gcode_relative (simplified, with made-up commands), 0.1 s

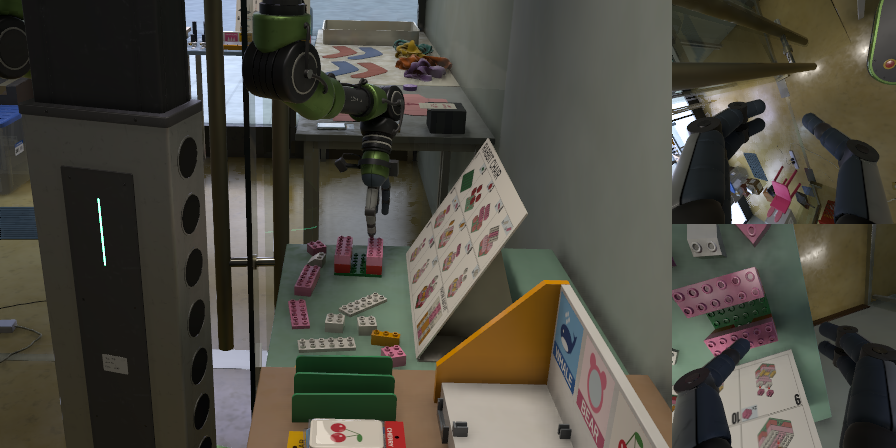R 321 -324 848, 13 -2 -99, 99 5 13, 76, tips 0 -47 146, 12 46 147, -12 46 147. L 336 168 967, 52 -11 -85, -83 17 -53, 41, tips 0 29 145, 12 -28 147, -12 -28 147. Base. Camera -1147 -645 1436, 89 25 -37, 27 -96 2

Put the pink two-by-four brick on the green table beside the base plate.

T1 G91 G1 X20.6 Y-19.4 Z2.5 A-0.5 B-0.2 C-3.3 S59.8
T1 M100 (thumb) 0.0 8.1 0.0
T1 M100 (index) 0.0 -8.0 0.0
T1 M100 (middle) 0.0 -8.0 0.0
T2 G91 G1 X0.0 Y0.0 Z0.0 A0.0 B0.0 C0.0 S40.8
